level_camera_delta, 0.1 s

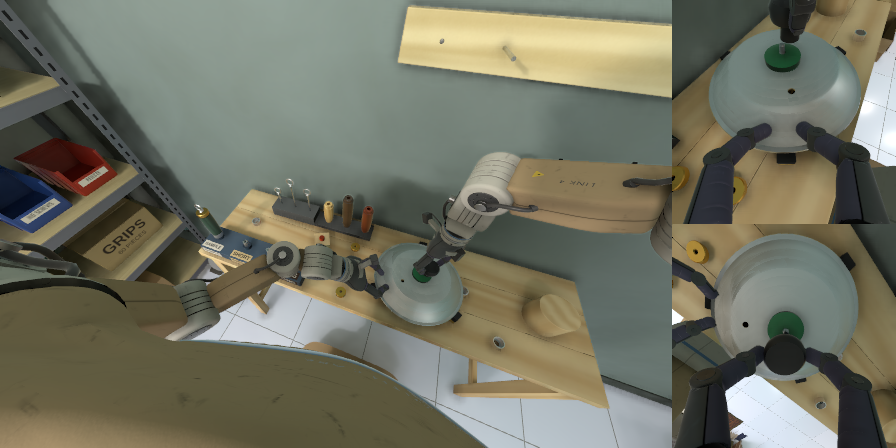R 250 542 268, 1 100 0, 93 0 38, 38, tips 0 -27 145, 0 28 146. L 131 606 259, 74 66 12, 16 0 -99, 26, tips 0 21 146, 0 -21 147. Base. Head 21 53. Camera 680, 0 80 60, 100 0 0

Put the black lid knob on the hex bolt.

R498502505500500500485t500526490i500460482 L500500500500500500501t500501500i500500500 B500500500 E499500
